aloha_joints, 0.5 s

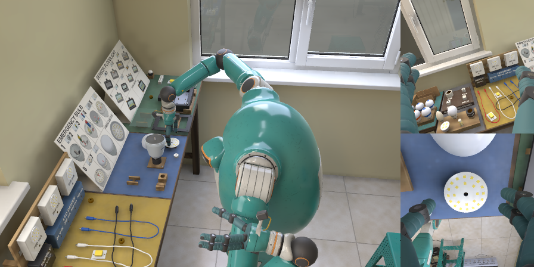R joints 57 80 -65 107 -98 72 -49, 406 -367 58, 1 -1 -100, 0 -100 1, 86, tips 0 -52 146, 12 51 146, -12 51 147. L joints 14 31 129 144 -53 110 -106, 112 422 418, 98 -13 12, -9 -94 -33, 126, tips 0 75 145, 12 -74 147, -12 -74 147. Torso joints 484. Base. Camera 25 1084 1244, 13 -77 -62, -99 -15 -2
[0.248, 0.537, 2.253, 2.522, -0.923, 1.926, -1.848, 1.00, 0.000, 0.075, 0.145, 0.012, -0.074, 0.147, -0.012, -0.074, 0.147, 0.991, 1.397, -1.140, 1.867, -1.714, 1.255, -0.852, 0.68, 0.000, -0.052, 0.146, 0.012, 0.051, 0.146, -0.012, 0.051, 0.147, 0.484, 0.000, 0.000, 0.000]

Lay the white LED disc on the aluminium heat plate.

[0.248, 0.537, 2.253, 2.521, -0.922, 1.926, -1.849, 1.00, 0.000, 0.075, 0.145, 0.012, -0.074, 0.147, -0.012, -0.074, 0.147, 0.961, 1.366, -1.157, 1.844, -1.755, 1.221, -0.845, 0.64, 0.000, -0.049, 0.146, 0.012, 0.048, 0.146, -0.012, 0.049, 0.147, 0.484, 0.000, 0.000, 0.000]
